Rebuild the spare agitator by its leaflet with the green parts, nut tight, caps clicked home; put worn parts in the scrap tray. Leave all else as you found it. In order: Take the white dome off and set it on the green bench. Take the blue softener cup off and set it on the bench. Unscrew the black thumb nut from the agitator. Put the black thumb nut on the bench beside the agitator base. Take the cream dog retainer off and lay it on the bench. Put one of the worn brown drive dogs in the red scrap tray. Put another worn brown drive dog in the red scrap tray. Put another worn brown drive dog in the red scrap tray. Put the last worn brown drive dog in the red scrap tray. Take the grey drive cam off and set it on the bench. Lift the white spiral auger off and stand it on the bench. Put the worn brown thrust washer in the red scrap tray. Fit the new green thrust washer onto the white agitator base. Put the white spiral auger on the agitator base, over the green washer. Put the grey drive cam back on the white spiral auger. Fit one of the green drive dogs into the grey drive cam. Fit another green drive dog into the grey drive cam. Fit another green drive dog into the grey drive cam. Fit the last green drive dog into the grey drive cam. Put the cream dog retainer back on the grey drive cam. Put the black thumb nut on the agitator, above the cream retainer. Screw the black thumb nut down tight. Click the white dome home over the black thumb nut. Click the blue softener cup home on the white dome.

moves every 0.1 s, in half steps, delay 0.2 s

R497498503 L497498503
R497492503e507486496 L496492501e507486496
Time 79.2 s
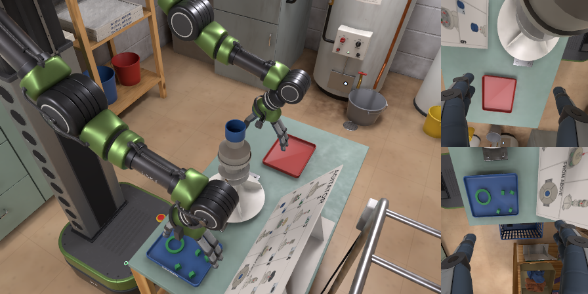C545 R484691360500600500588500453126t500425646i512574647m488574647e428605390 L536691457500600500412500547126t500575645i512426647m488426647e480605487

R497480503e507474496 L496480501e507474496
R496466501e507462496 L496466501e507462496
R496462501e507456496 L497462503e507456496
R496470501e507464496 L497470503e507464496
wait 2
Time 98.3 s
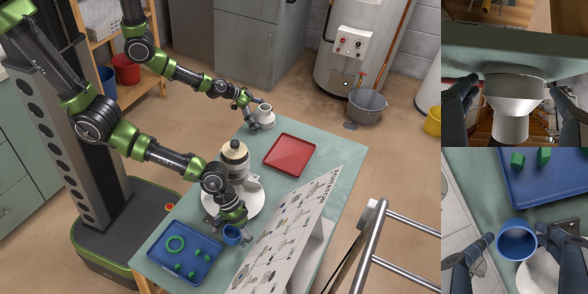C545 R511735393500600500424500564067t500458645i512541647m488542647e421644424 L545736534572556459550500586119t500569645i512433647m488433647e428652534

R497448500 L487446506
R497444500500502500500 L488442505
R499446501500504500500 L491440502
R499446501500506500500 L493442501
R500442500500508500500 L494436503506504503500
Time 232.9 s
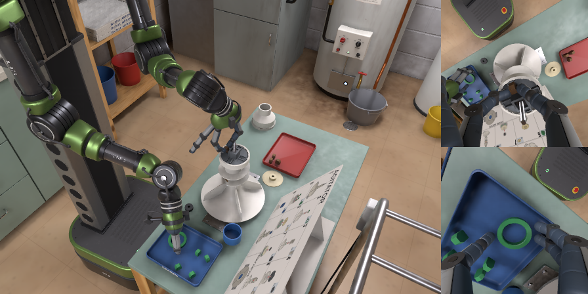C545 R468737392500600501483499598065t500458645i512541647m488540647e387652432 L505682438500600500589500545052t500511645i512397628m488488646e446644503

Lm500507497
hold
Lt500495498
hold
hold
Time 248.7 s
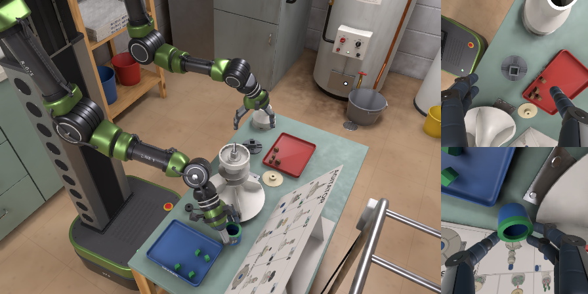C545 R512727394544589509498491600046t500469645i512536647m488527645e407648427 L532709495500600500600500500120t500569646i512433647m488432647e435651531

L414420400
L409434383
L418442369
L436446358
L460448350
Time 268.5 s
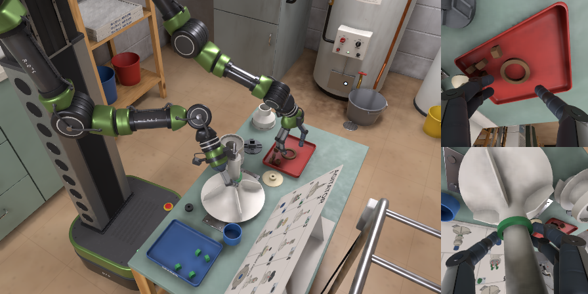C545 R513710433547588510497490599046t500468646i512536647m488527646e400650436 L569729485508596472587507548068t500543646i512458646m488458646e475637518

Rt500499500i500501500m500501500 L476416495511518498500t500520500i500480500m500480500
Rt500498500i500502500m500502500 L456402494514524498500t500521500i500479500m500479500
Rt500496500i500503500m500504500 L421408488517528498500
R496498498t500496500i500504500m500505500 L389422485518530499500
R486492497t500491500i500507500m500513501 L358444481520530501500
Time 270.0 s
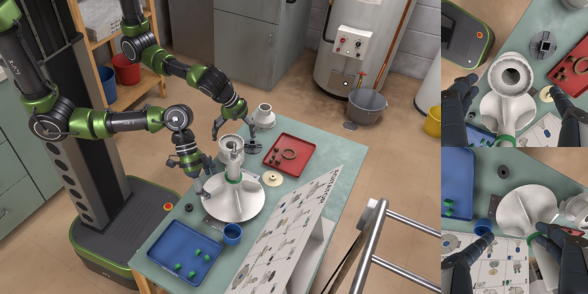C545 R493704420537592507508489599068t500457646i512543647m488542647e387652434 L513708478501600498600499503119t500569646i512433647m488433647e428652533

R492558355498534537500 L497502500
R516556355497534535500
R532554360496532531500
R533552388495528527500
R526548419495522521500
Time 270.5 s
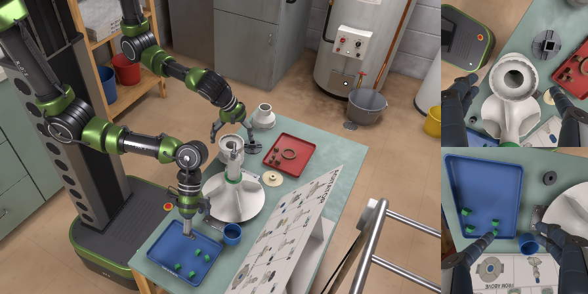C545 R486716392514599503533492594068t500457646i512543647m488542647e401650429 L511711477500600500600500500119t500569646i512433647m488433647e428652533

R513534455497514514500
L497498503
hold
hold
hold
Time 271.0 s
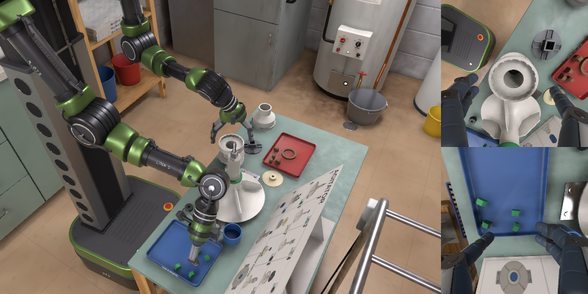C545 R490726376500600500547500588068t500457646i512543647m488542647e421642420 L511711477500600500600500500119t500569646i512433647m488433647e428652533

hold
hold
hold
R500498503 L500500500
R500498503
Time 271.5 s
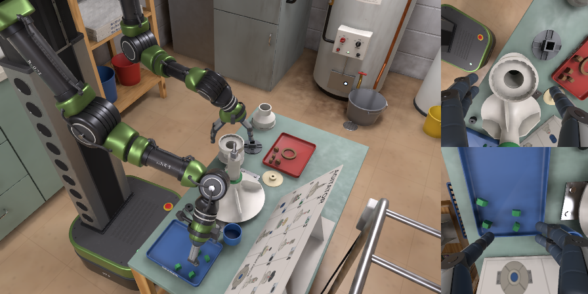C545 R490726376500600500547500588068t500457646i512543647m488542647e421642420 L511711477500600500600500500119t500569646i512433647m488433647e428652533

hold
hold
hold
Rt500516500i500514499m500488500
Rt500515501i500512500m500490501
Rt500514500i500516498m500490501
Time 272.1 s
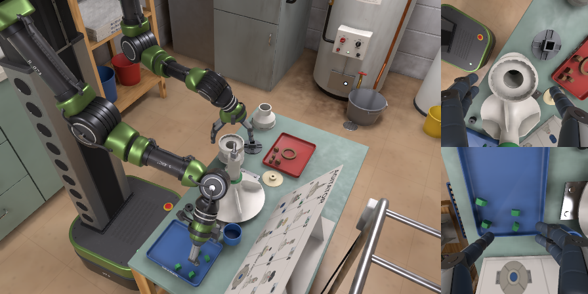C545 R491726376500600500547500588068t500458646i512543647m488542647e421642420 L512711477500600500600500500119t500569646i512433647m488433647e428652533

Rt500514499i500516497m500491500
Rt500511499i500515496m500490500
Ri500515496m500490500
Ri500514496m500490500
Ri500511496m500491499
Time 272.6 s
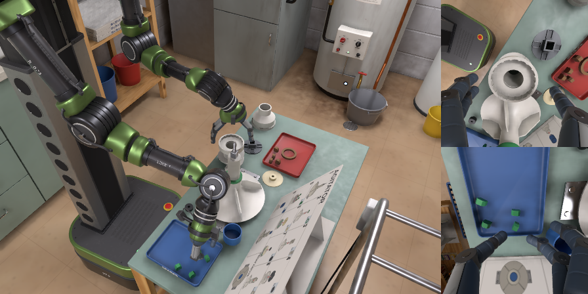C545 R491726376500600500547500588049t500481646i512567644m488525647e421642420 L512711477500600500600500500119t500569646i512433647m488433647e428652533

Ri500509497
Ri500507498
hold
Ri500505498
Ri500505498
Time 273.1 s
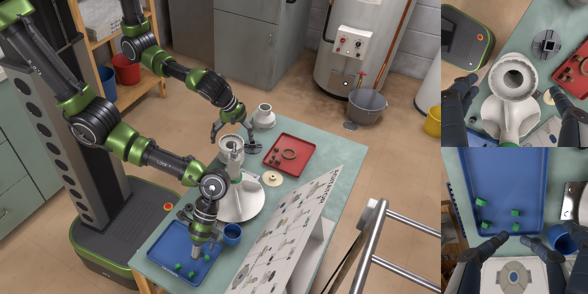C545 R491726376500600500547500588050t500482645i512583639m488515647e421642420 L512711477500600500600500500119t500569646i512433647m488433647e428652533

Ri500505498
Ri500504498 L499502501t500496500i500505500m500505500
Ri500504498 L499510501
Ri500504498 L499518501t500496500i500505500m500504500
L499526501t500496500i500505500m500504500
Ri500503499 L499528501t500496500i500505500m500504500
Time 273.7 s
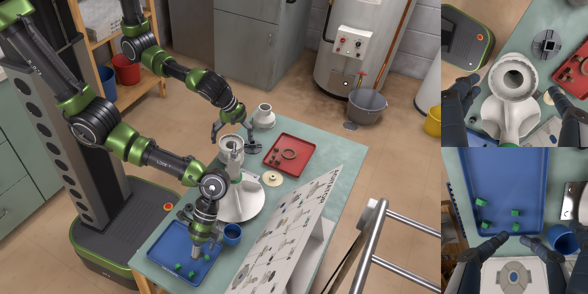C545 R491726376500600500547500588053t500482645i512590636m488515647e421642420 L512712477500600500600500500112t500566646i512437647m488437647e428652533

Ri500503498 L499528501t500496500i500505500m500504500
Ri500504498 L499520501t500496500i500505500m500504500
Ri500504498 L499512501t500496500i500505500m500504500
Lt500496500i500505500m500504500
Ri500504497 Lt500496500i500499500m500504500
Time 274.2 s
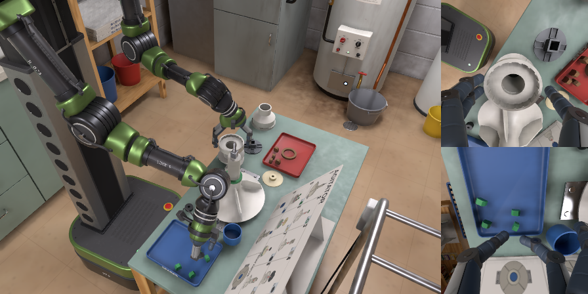C545 R491726376500600500547500588056t500482645i512596633m488515647e421642420 L512717477500600500600500500100t500559646i512444647m488442647e428652533

Ri500505496 Lt500496500i500499500m500505500
Lt500496500m500505500
Lt500496500m500505500
Lt500498500i500503500m500503500
R499500501 Lt500489500i500510500m500509500
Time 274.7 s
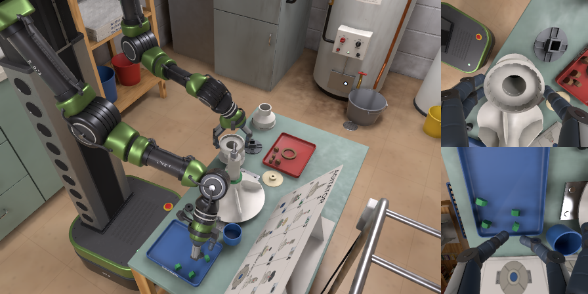C545 R491726376500600500547500588060t500482645i512603628m488515647e421642420 L512718477500600500600500500090t500553646i512445647m488448647e428652533

R499514501 Lt500482499i500515500m500515500
R500528503500498500500 Lt500485500i500511501m500512501
R500538503 Li500512501m500513500
R500538503 Lt500488500i500511501
R499536501 Li500510500m500512500
R497532500 Lt500489500m500511500
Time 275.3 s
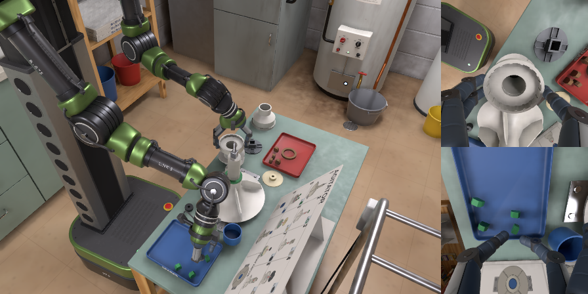C545 R491730376500600500546500589060t500482645i512603628m488515647e423641419 L512718477500600500600500500087t500552645i512447647m488448647e428652533

R497522500 Li500509500
Lt500490500m500510500
hold
R499500501 Li500508500
hold
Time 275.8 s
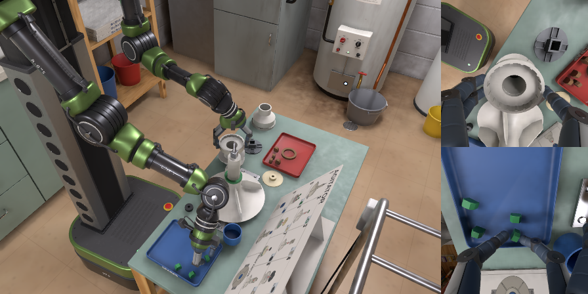C545 R491735376500600500546500589060t500482645i512603628m488515647e426639418 L512718477500600500600500500087t500552645i512447646m488449647e428652533

Lm500509500
hold
Rt500506499m500493498
hold
Rt500506499m500493498
Rt500506499m500494497
Rm500494497
Rt500506499
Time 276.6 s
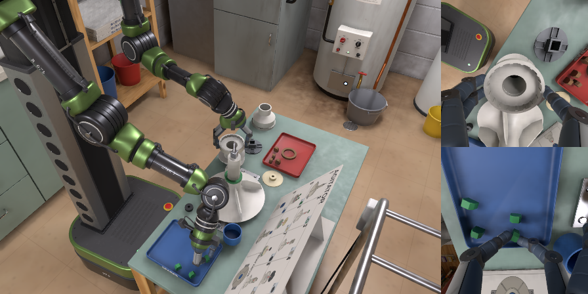C545 R491736376500600500546500589052t500487645i512603628m488510645e427639418 L512718477500600500600500500087t500552645i512448646m488449646e428652533

hold
hold
Rm500493497
hold
hold
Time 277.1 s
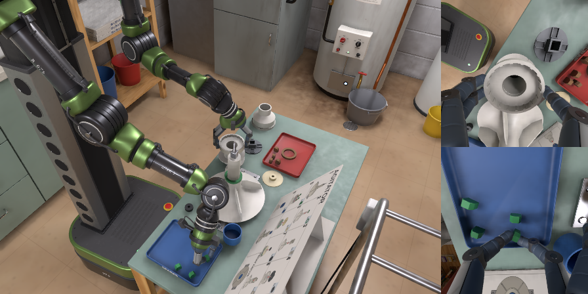C545 R491736376500600500546500589050t500489645i512603628m488511645e427639418 L512718477500600500600500500087t500552645i512448646m488449646e428652533

R499482501 L499476501
R497464500500498500500 L499450501
R493444501500492500500 L500414500
R487426501500486500500 L499384501
R479402500500476500500 L499354501
R469380501500468500500 L497336500
R463360501500462500500 L495330494
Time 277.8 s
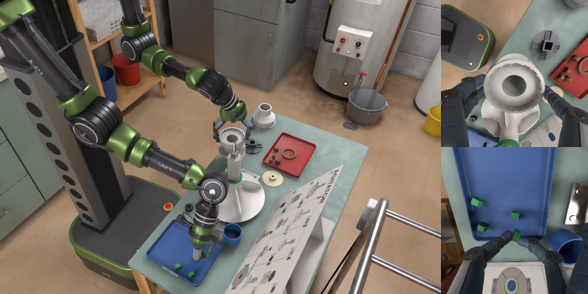C545 R490728376500600500543500590050t500489645i512603628m488511645e421642420 L512707477500600500600500500087t500552645i512448646m488449646e428652533

R459350502499458501500 L488332484
R457344501499456501500 L473348465
R456344502499456501500 L459364440
R457348501500458500500 L447384413
R460362501500460500500 L443398390
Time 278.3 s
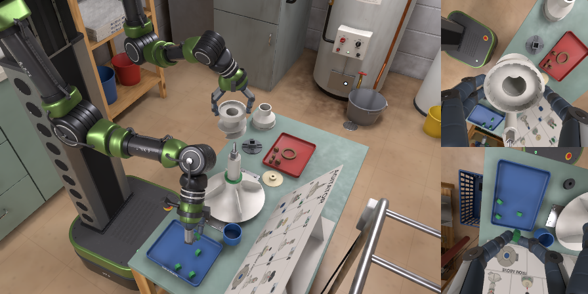C545 R484702376500600500519500598050t500489645i512603628m488511645e406648425 L510675475501600500600499500087t500552645i512448646m488449646e433652529

R469402501500466500500 L462408375
R477446502501474501500 L487414371
R487478501501484501500 L526416371
L552422376
L560454397499500501500
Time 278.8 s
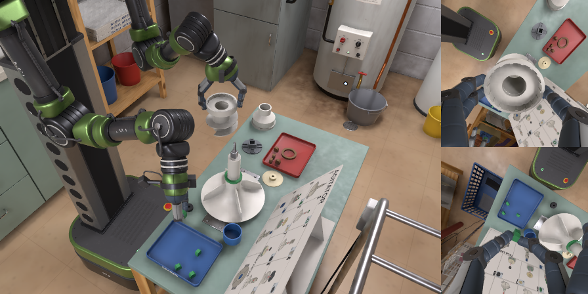C545 R477678377501600500493500600050t500489645i512603628m488511645e400650426 L502654454501600500600499500087t500552645i512448646m488449646e443648512

L549496423
L530544456
L514576482
L503590497
L500588503
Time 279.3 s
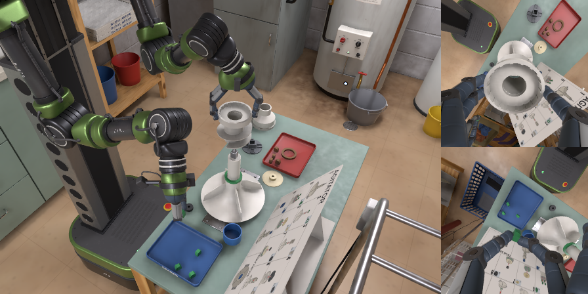C545 R476677376500600500490500599050t500489645i512603628m488511645e399650426 L512648434499600501600501500087t500552645i512448646m488449646e454638494

L499562501
hold
hold
hold
hold
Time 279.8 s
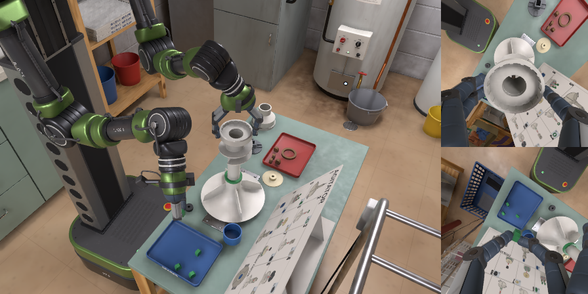C545 R476677376500600500490500599050t500489645i512603628m488511645e400650426 L513663433500600500600500500087t500552645i512448646m488449646e451641499

hold
L498498504
hold
R498498504 L498498507
hold
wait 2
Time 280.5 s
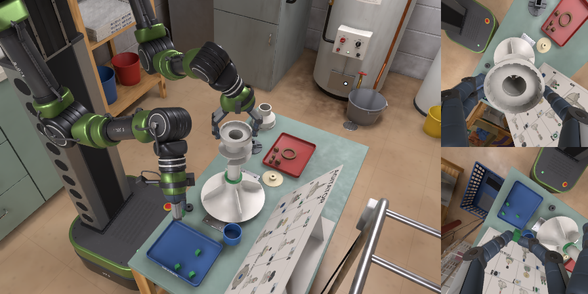C545 R476677376500600500490500599050t500489645i512603628m488511645e400650426 L513663433500600500600500500087t500552645i512448646m488449646e450642499

hold
L499498501
L496500501
L496504501
L496510501
L499512501
L499518501
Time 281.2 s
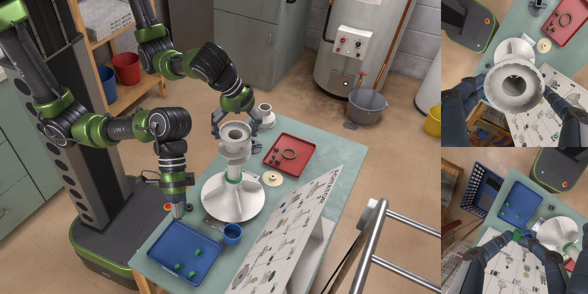C545 R476677377500600500490500599050t500489645i512603628m488511645e399650426 L512664434500600500600500500087t500552645i512448646m488449646e450642500

L499536501
L497556503
L498576504
L498586504
L500580503
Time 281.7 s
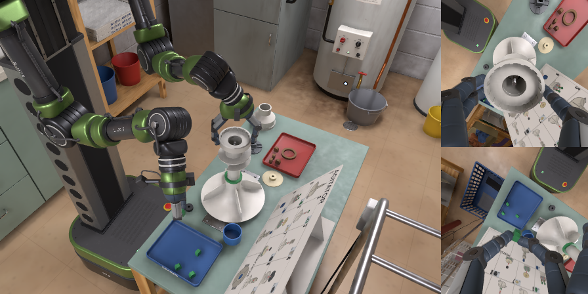C545 R476677377500600500490500599050t500489645i512603628m488511645e399650426 L512669433500600500600500500087t500552645i512448646m488449646e449643501

L499566501
L497548503
L497532503
L499518501
L499508501
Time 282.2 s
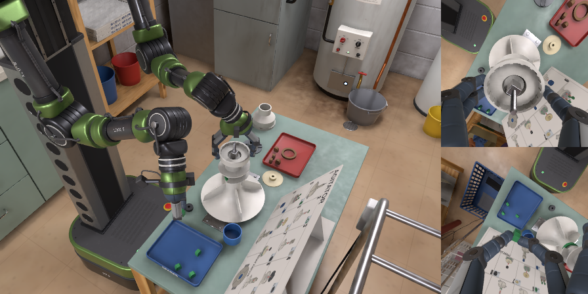C545 R476677377500600500490500599050t500489645i512603628m488511645e399650426 L512685434499600500600501500087t500552645i512448646m488449646e447644504

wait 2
Lt500495500i500504500m500504500
Lt500499500i500500501m500500501
Lt500501500i500498500m500499500
Lt500503500i500497500m500497500
Lt500504500i500497500m500497500
Lt500507500i500495500m500494500
Lt500505500
Li500498500
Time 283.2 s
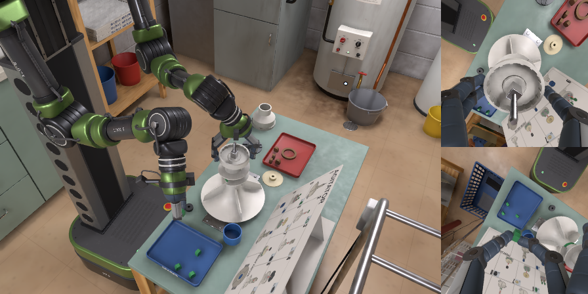C545 R476677377500600500490500599050t500489645i512603628m488511645e399650426 L512687434500600500600500500092t500555645i512445646m488446647e447645504

Lm500499500
hold
L500486503
L500462503
L498440507
L497428514
